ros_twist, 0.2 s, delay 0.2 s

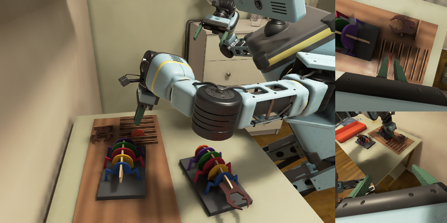R 382 -186 268, 32 73 -60, 94 -31 13, 110. L 592 237 84, 30 11 -95, 32 -95 0, 16. Base. Camera 369 927 519, 15 -86 -49, -98 -17 1

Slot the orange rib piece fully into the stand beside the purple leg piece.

right_twist: {linear: {x: 0.000, y: 0.000, z: 0.000}, angular: {x: 0.00, y: 0.00, z: 0.00}}
right_gripper: {position: 0.110}
left_twist: {linear: {x: -0.001, y: 0.005, z: -0.072}, angular: {x: 0.00, y: 0.00, z: 0.00}}
left_gripper: {position: 0.016}
cmd_vel: {linear: {x: 0.000, y: 0.000}, angular: {z: 0.00}}
